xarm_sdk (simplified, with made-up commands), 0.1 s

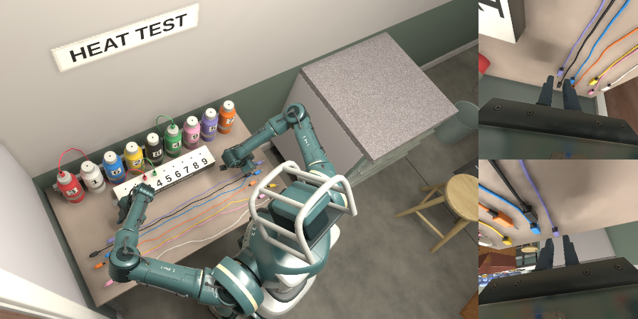R 361 -289 52, -16 -64 -75, 97 -25 0, 19. L 507 296 81, 9 51 -85, -99 17 0, 19. Base. Camera 47 435 1545, 21 -41 -89, -71 -69 15
right.set_servo_cartesian([360.6, -289.5, 52.3, -179.9, 41.1, 75.9])
right.set_gripper_position(144)
left.set_servo_cartesian([507.4, 295.6, 81.0, -179.8, 31.4, -99.7])
left.set_gripper_position(144)
base.move(0.0, 0.0, 0.0)

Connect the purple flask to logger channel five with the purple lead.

right.set_servo_cartesian([359.1, -290.5, 50.2, -180.1, 41.7, 76.3])
left.set_servo_cartesian([504.6, 312.5, 60.1, -179.8, 38.6, -104.2])
